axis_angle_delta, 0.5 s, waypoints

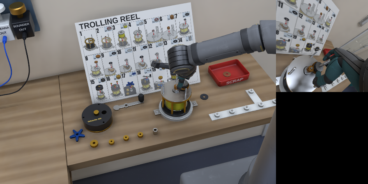R 491 65 941, 6 6 -100, 72 -70 0, 25, tips 13 13 90, 13 65 91, 5 36 62. Base. Camera -220 350 1658, 70 -13 -70, -23 -97 -6

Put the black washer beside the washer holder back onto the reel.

position: 0.1 -0.6 6.6; rotation: 0.00 -0.04 1.00 2.0; gripper: 2.5; thumb: 0.0 0.0 0.0; index: 0.0 0.0 0.0; middle: 0.0 0.0 0.0
base: 0.0 0.0 0.0
